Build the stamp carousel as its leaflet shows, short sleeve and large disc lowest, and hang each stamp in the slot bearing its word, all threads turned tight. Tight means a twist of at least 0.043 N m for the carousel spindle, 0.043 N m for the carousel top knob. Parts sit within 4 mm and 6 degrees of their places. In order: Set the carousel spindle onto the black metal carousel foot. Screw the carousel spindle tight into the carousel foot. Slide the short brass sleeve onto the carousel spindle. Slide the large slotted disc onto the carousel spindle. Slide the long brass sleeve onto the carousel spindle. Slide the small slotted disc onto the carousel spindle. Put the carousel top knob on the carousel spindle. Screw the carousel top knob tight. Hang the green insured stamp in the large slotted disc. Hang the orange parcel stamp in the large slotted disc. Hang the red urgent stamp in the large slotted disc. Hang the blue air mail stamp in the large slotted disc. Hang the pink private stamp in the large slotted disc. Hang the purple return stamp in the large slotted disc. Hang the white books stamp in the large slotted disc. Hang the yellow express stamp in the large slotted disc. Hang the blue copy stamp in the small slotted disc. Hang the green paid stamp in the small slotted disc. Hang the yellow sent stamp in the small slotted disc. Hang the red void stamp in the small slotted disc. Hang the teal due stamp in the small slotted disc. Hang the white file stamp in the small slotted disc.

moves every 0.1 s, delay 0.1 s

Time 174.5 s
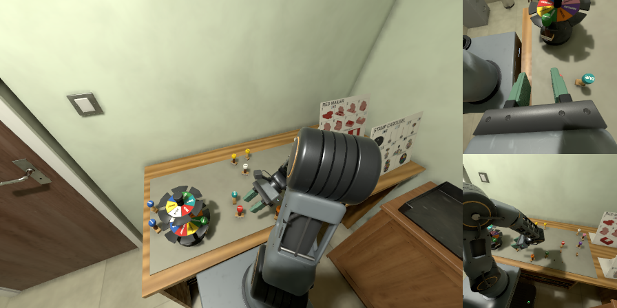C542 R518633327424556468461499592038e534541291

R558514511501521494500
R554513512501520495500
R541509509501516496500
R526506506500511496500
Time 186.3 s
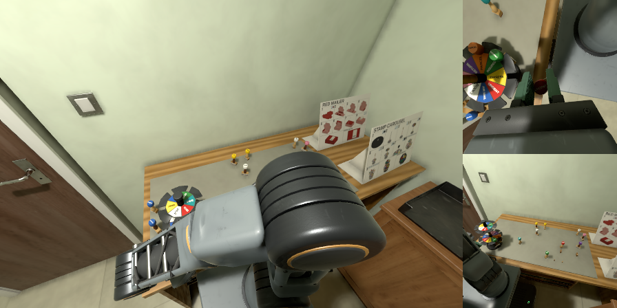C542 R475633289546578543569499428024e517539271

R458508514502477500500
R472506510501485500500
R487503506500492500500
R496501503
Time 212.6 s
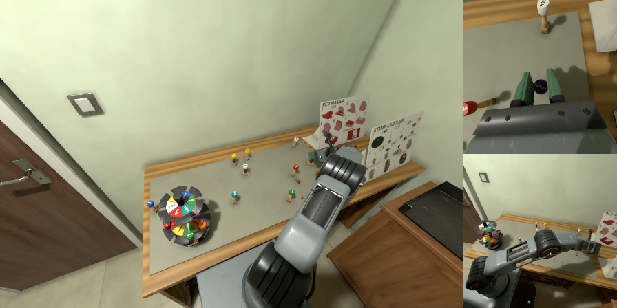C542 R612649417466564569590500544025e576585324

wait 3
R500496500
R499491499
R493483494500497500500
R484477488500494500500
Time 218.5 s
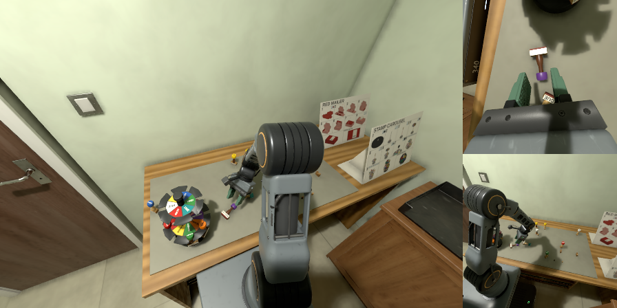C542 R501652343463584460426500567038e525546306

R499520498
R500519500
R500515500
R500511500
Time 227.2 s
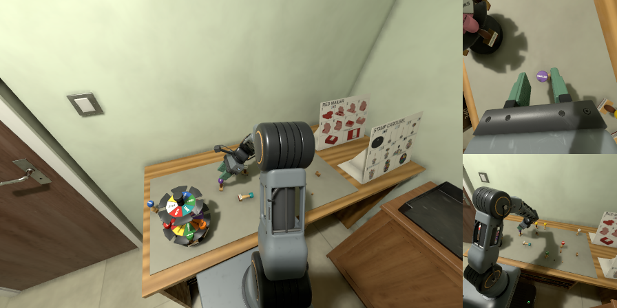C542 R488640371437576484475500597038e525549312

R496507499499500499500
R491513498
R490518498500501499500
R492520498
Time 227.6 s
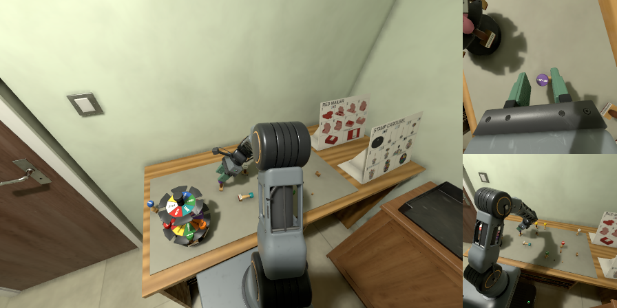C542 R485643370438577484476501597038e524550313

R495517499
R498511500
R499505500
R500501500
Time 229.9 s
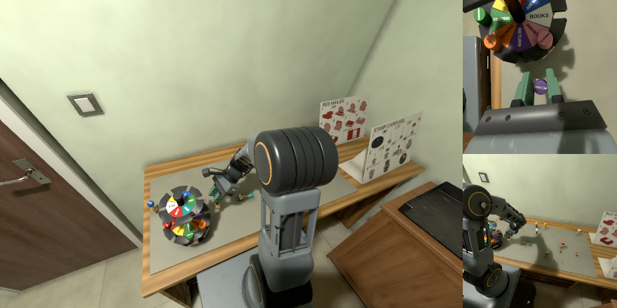C542 R481638335446577467447500585024e523541292

R499498485
R500500496500498500500
R500500500
hold
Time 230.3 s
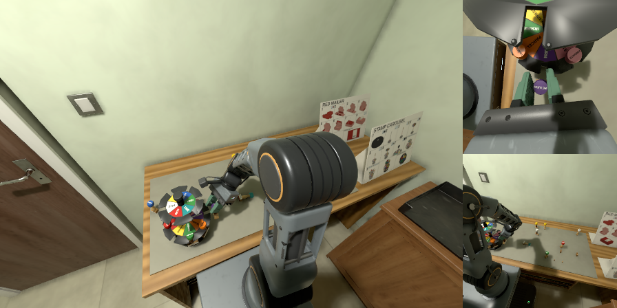C542 R481637326448576462440500580024e524540287

R499500500
R495500498
R490500496500501500500
R486500494
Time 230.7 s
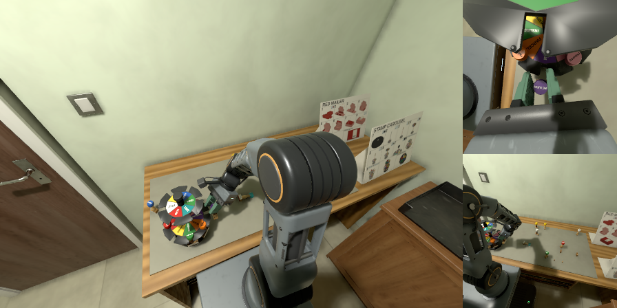C542 R479637326448577462440500580024e523540287

R484500493
R484500494
R487502495
R492503497
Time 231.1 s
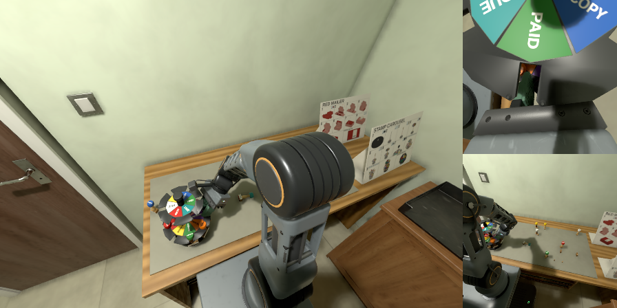C542 R473637323448577462441500581024e522540286

R498504499500500500514
R500503500
hold
hold
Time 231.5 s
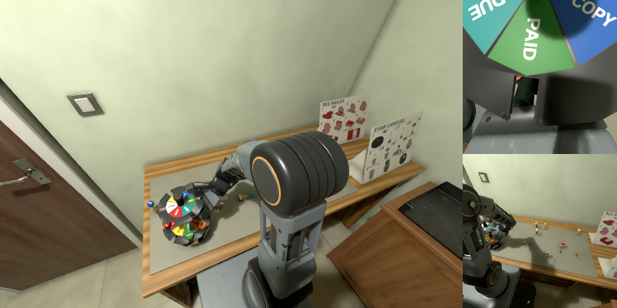C542 R472639323448577462441500581027e521540287

hold
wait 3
R502497502
R505493504
R510489510500499500500
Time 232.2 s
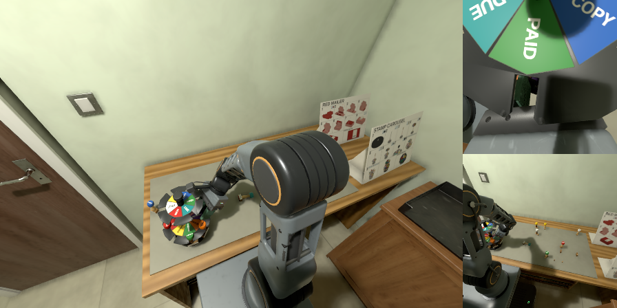C542 R472638323448577462441500581038e521540287

R515488516500498500500
R520492527500496500500
R525498537500493500500
R528502545500492500500
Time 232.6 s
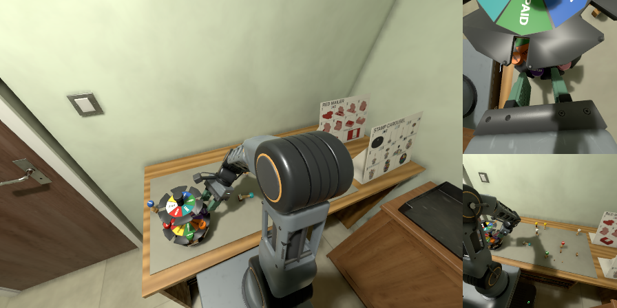C542 R478634331449577460438500579038e523540289

R530504548500491500500
R531506549500490500500
R531506550500490499500
R531506551500490499500
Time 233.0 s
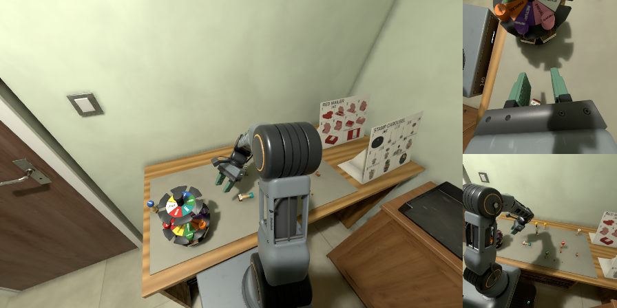C542 R491635351455576453428500569038e523546306

R530506550500490500500
R530506550500491500500
R530506550501491500500
R529505547501491500500
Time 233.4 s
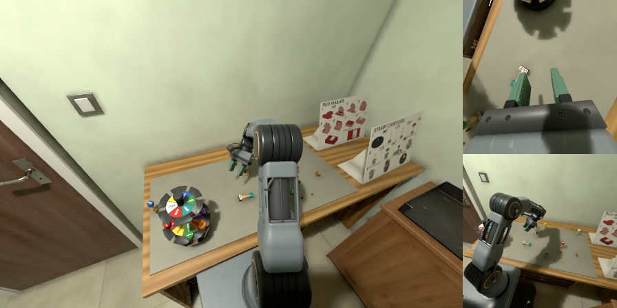C542 R505637373462576447419500558038e526559325

R526505543500491500500
R519504533500493499500
R512503521501496499500
R505502510501498500500
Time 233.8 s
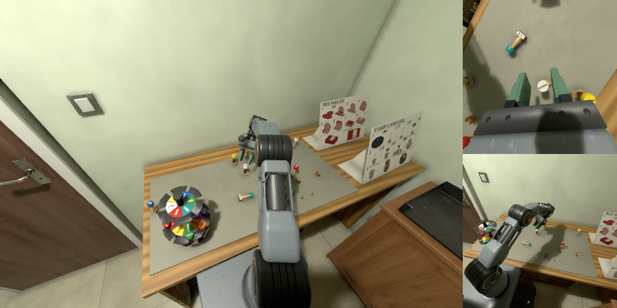C542 R516639391469576443412500547038e530576339

R501501503
hold
hold
hold
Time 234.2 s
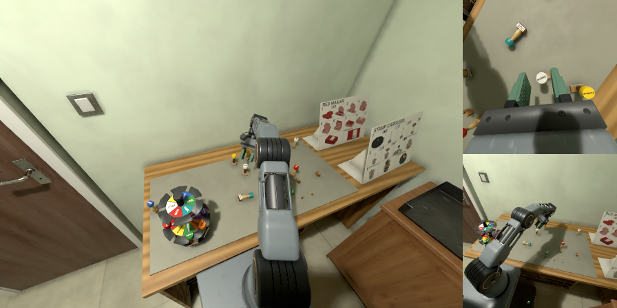C542 R517640394470576443411500546038e530580341

R498506497500498500500
R497513494500497500500
R497518493500497500500
R498519494500498500500
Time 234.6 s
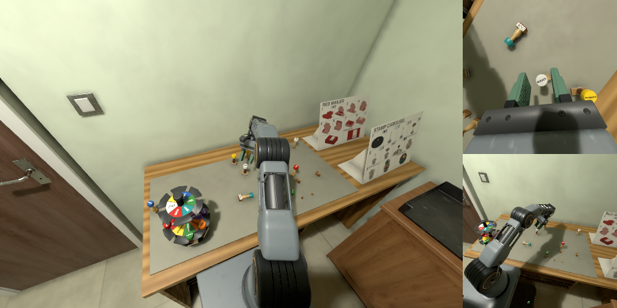C542 R517642393472577442410500544038e529579341

R499516497
R499511499
R500505499
R500501500
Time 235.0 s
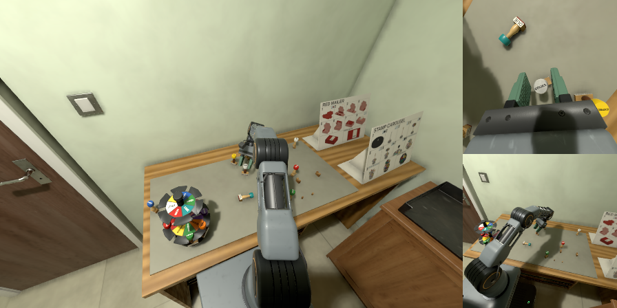C542 R516649391473576441409500542038e529580341

hold
R500500500500500500462
hold
R500500500
hold
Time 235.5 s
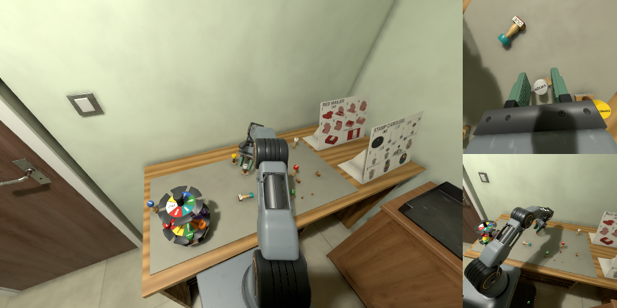C542 R516650391473576442409500542038e529580341

hold
hold
hold
hold
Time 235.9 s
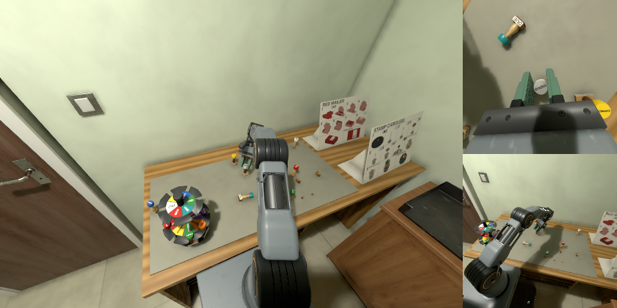C542 R516650391473576442409500542024e529580341

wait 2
R500496500
R499492499
R493488495500498500500
R484486489500496500500
R472488480500493500500
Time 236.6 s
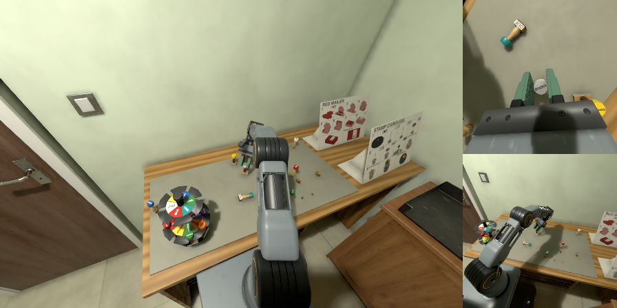C542 R515647390473576441409500541024e528578340

R462491471500491500500
R456493466500490500500
R455494465500490500500
R454495465499489500500
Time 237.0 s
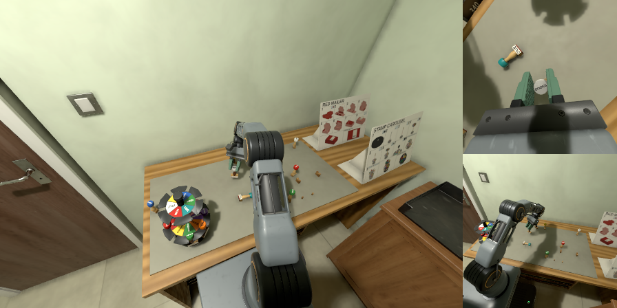C542 R499642379481577439404500529024e520568333

R454495466499489500500
R453495466500490501500
R453494465500490501500
R454494465500489500500
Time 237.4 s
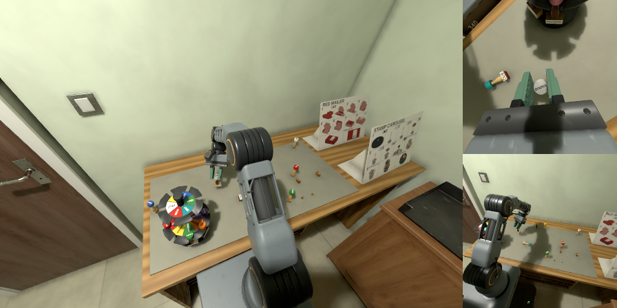C542 R479640363492577436401500513024e509562324

R454495465500490500500
R456495467499490501500
R460495470499491501500
R469497478500493500500
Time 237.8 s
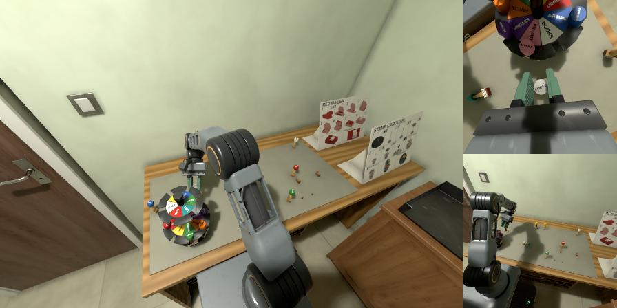C542 R459638347502577436400500497024e499559317

R480498486500496500500
R491499493
hold
hold
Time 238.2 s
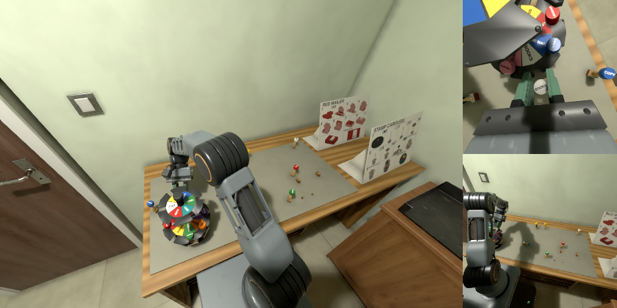C542 R450637340507576436401500489024e494559314

hold
hold
R502499496500499500500
R503499490500498500500
R504500485
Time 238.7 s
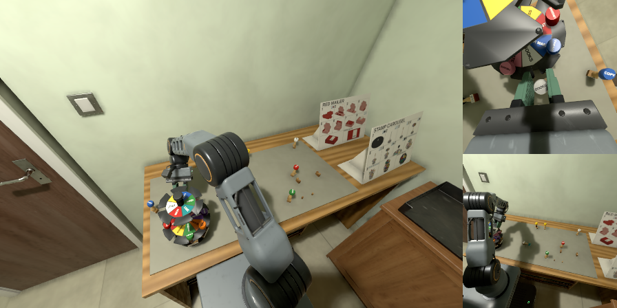C542 R450637339507576436401500489024e494559313

R506500484
R506501485
R505502488
R503503493
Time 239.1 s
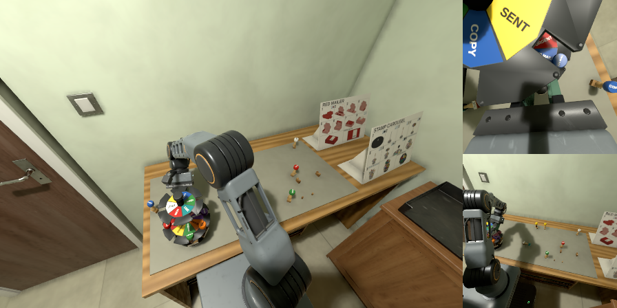C542 R452637333508576436401500488024e496555309

R501504498500500500514
R500503500
hold
hold
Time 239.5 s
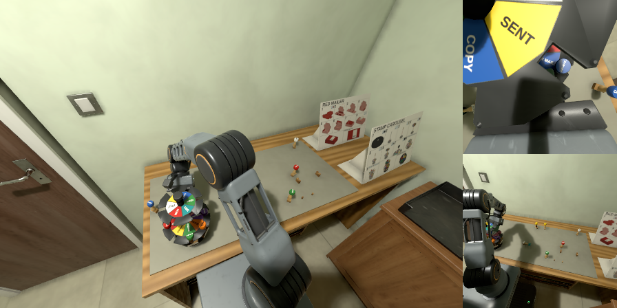C542 R453638331508577436401500488024e496555308

hold
hold
hold
hold
R500496503
